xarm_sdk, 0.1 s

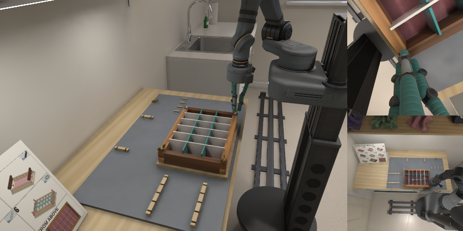R 278 90 109, 0 0 -100, 98 21 0, 17. Base. Camera 205 1134 671, 29 -81 -50, -95 -31 -3
arm.set_servo_cartesian([277.5, 90.3, 109.1, -180.0, 0.1, 102.2])
arm.set_gripper_position(110)
base.move(0.0, 0.0, 0.0)

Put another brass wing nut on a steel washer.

arm.set_servo_cartesian([277.6, 90.2, 106.7, -180.0, 0.0, 102.1])
arm.set_gripper_position(58)
